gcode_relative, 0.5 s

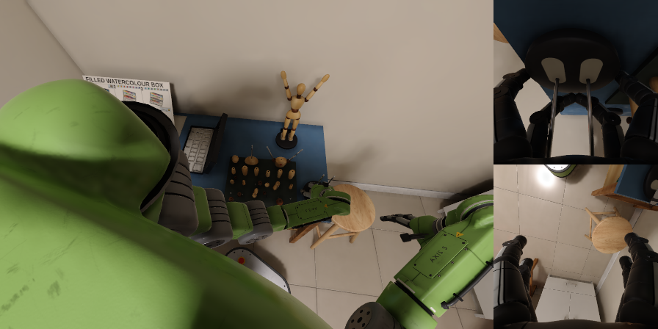R 440 -268 976, 0 0 -100, 70 71 0, 126, tips 18 -74 147, 18 74 147, -18 74 147, -18 -74 147. L 559 8 765, 49 29 -82, -51 86 0, 110, tips 19 59 146, 18 -67 146, -18 -6 145, -18 6 145. Base. Head 37 60. Camera 86 39 1604, 40 30 -87, 61 -80 0

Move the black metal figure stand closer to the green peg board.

T1 G91 G1 X0.0 Y0.1 Z0.0
T2 G91 G1 X-0.1 Y-0.8 Z-1.3 A0.0 B0.0 C0.0 S122.8
T2 M100 (thumb) 0.0 11.3 -0.7
T2 M100 (index) 0.0 -13.8 -0.7
T2 M100 (middle) 0.0 -20.6 3.2
T2 M100 (ring) 0.0 20.6 3.2
